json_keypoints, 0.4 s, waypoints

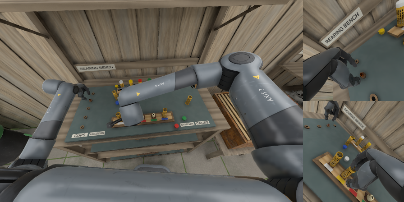R 392 138 120, 3 3 -100, 93 36 4, 35, tips 17 20 124, 26 72 124, 6 71 123, -13 40 66. L 552 486 80, 1 -1 -100, -99 -16 -1, 18, tips 17 -23 124, 26 -70 125, 6 -44 75, -13 -40 67. Base. Head 3 53. Camera 120 1 622, 60 3 -80, 5 -100 0
{"right": {"points": [388.4, 135.0, 240.3, 366.6, 128.5, 119.3, 418.3, 148.3, 121.6], "thumb": [16.6, 19.6, 123.7], "index": [25.8, 71.8, 123.5], "middle": [5.6, 71.1, 123.0], "ring": [-13.1, 40.2, 66.5]}, "left": {"points": [551.1, 486.5, 199.9, 533.5, 482.8, 79.8, 570.5, 488.8, 80.0], "thumb": [16.7, -22.7, 123.5], "index": [25.6, -70.0, 125.3], "middle": [5.6, -43.5, 74.8], "ring": [-13.1, -40.1, 66.7]}, "base": [0.0, 0.0, 0.000], "head": [0.054, 0.924]}

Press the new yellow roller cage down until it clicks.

{"right": {"points": [396.9, 142.6, 255.4, 368.7, 133.4, 135.3, 425.7, 153.9, 135.6], "thumb": [16.7, 20.3, 123.7], "index": [25.9, 76.6, 125.6], "middle": [5.6, 76.8, 126.0], "ring": [-13.1, 40.2, 66.6]}, "left": {"points": [553.6, 487.8, 197.3, 535.5, 484.0, 77.3, 572.7, 490.0, 77.4], "thumb": [16.8, -23.4, 123.5], "index": [25.6, -69.6, 125.3], "middle": [5.6, -43.8, 74.4], "ring": [-13.2, -40.1, 66.1]}, "base": [0.4, 0.0, 0.000], "head": [0.057, 0.924]}
